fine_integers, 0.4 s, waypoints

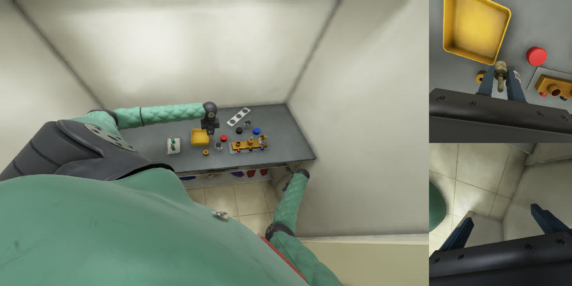R 732 -233 577, 0 0 -100, 95 -30 0, 110. L 597 398 923, 0 0 -100, 65 -76 0, 23. Base. Head 34 55. Camera 122 45 1678, 47 31 -83, 56 -83 0
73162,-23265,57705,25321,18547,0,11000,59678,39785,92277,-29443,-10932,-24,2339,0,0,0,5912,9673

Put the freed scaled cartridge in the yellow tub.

73179,-23246,57702,25318,18545,-6,11000,56583,47251,89534,-29425,-10937,-11,0,-2,3,1,5905,9670
